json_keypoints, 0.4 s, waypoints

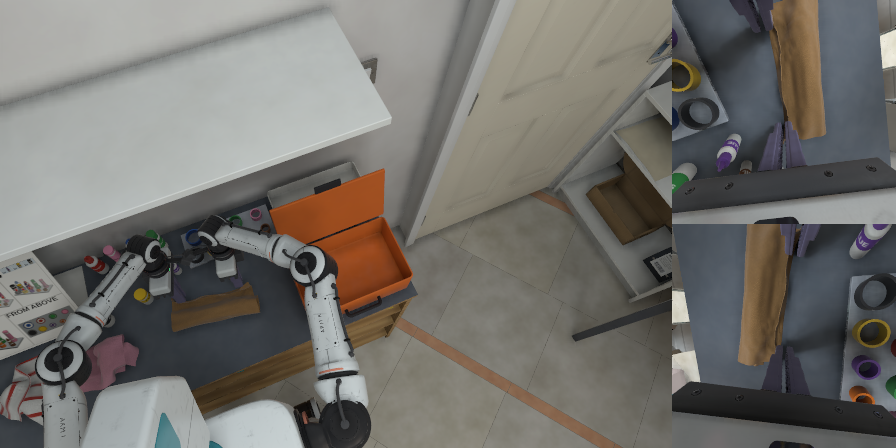R 516 -101 32, -21 4 -98, 96 -15 -21, 6. L 535 68 30, -21 3 -98, -97 16 21, 6. Base. Camera 63 -234 1281, 38 -15 -91, -38 -93 -1
{"right": {"points": [541.5, -105.2, 149.6, 503.6, -98.8, 35.1, 529.0, -102.9, 29.5]}, "left": {"points": [560.3, 64.2, 147.8, 522.5, 69.7, 33.2, 548.0, 65.5, 27.7]}, "base": [0.0, 0.0, 0.000]}

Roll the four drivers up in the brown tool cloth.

{"right": {"points": [556.5, -107.3, 151.8, 520.1, -101.7, 36.8, 547.4, -106.1, 31.3]}, "left": {"points": [572.1, 61.9, 150.3, 536.0, 67.4, 35.1, 563.4, 63.0, 29.8]}, "base": [0.2, 0.0, 0.000]}
